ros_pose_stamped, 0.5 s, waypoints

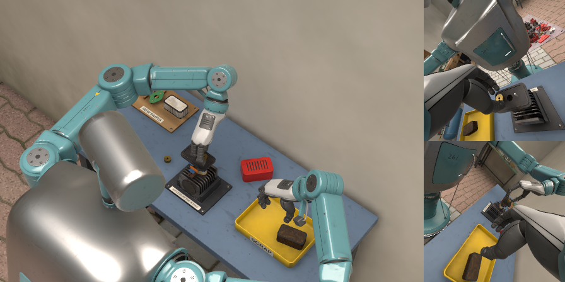R 439 -227 182, 0 0 -100, -1 100 0, 53, tips 15 13 125, 21 81 125, 4 80 126. L 454 35 178, -1 -1 -100, 94 35 -1, 26, tips 15 -26 124, 21 -67 125, 4 -68 126. Base. Camera -411 -739 1680, 47 41 -78, 66 -75 1
right_pose: {position: {x: 0.4386, y: -0.2274, z: 0.1824}, orientation: {x: 0.003, y: -1.000, z: -0.002, w: 0.000}}
right_gripper: {position: 0.0529}
right_thumb: {thumb_x: 0.0149, thumb_y: 0.0126, thumb_z: 0.1245}
right_index: {index_x: 0.0207, index_y: 0.0806, index_z: 0.1255}
right_middle: {middle_x: 0.0037, middle_y: 0.0805, middle_z: 0.1256}
left_pose: {position: {x: 0.4545, y: 0.0352, z: 0.1783}, orientation: {x: -0.569, y: -0.822, z: 0.006, w: 0.001}}
left_gripper: {position: 0.0260}
left_thumb: {thumb_x: 0.0153, thumb_y: -0.0263, thumb_z: 0.1245}
left_index: {index_x: 0.0213, index_y: -0.0671, index_z: 0.1253}
left_middle: {middle_x: 0.0043, middle_y: -0.0677, middle_z: 0.1256}
base: {forward: 0.0000, left: 0.0000, turn_left: 0.000}

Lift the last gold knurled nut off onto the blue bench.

right_pose: {position: {x: 0.4383, y: -0.2275, z: 0.1829}, orientation: {x: 0.003, y: -1.000, z: -0.002, w: 0.000}}
right_gripper: {position: 0.0532}
right_thumb: {thumb_x: 0.0150, thumb_y: 0.0124, thumb_z: 0.1245}
right_index: {index_x: 0.0206, index_y: 0.0808, index_z: 0.1255}
right_middle: {middle_x: 0.0037, middle_y: 0.0806, middle_z: 0.1256}
left_pose: {position: {x: 0.4573, y: 0.0358, z: 0.1701}, orientation: {x: -0.924, y: -0.383, z: -0.001, w: -0.002}}
left_gripper: {position: 0.0161}
left_thumb: {thumb_x: 0.0153, thumb_y: -0.0315, thumb_z: 0.1245}
left_index: {index_x: 0.0213, index_y: -0.0621, index_z: 0.1253}
left_middle: {middle_x: 0.0044, middle_y: -0.0617, middle_z: 0.1256}
base: {forward: 0.0000, left: 0.0002, turn_left: 0.000}
